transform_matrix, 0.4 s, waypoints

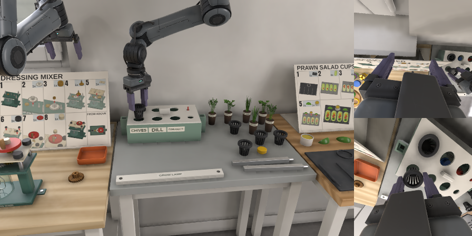R 288 -8 151, 0 0 -100, 70 -71 0, 51. L 356 270 332, 34 0 -94, 0 -100 0, 94. Base. Camera -758 -154 617, 89 -1 -45, 0 -100 1
right matrix: 0.713 0.701 0.001 0.288 0.701 -0.713 -0.002 -0.008 0.000 0.002 -1.000 0.151; gripper: 0.051
left matrix: 0.940 -0.003 0.341 0.356 -0.003 -1.000 -0.001 0.270 0.341 0.000 -0.940 0.332; gripper: 0.094
base: 0.000 0.000 0.000

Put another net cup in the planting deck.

right matrix: 0.713 0.701 0.001 0.288 0.701 -0.713 -0.001 -0.008 0.000 0.002 -1.000 0.142; gripper: 0.048
left matrix: 0.940 -0.004 0.341 0.356 -0.003 -1.000 -0.001 0.270 0.341 0.000 -0.940 0.332
